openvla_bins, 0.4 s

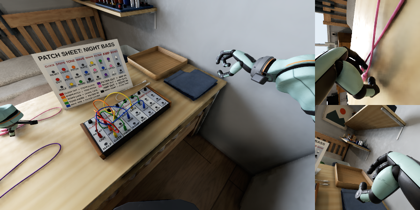R 216 -134 424, -55 18 82, -9 -98 15, 13, tips 14 22 91, 14 57 91, 5 37 62. L -707 133 568, -40 83 38, 68 55 -49, 12, tips 15 -22 90, 14 -57 91, 5 -37 62. Base. Head -3 38. Camera 1320, 1 -67 -74

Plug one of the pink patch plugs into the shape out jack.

128 128 128 128 128 128 41 128 128 128 128 128 128 128 128 128 123 117 116 132 119 113 39 128 128 128 128 128 129 128 128 128 128 128 128 128 128
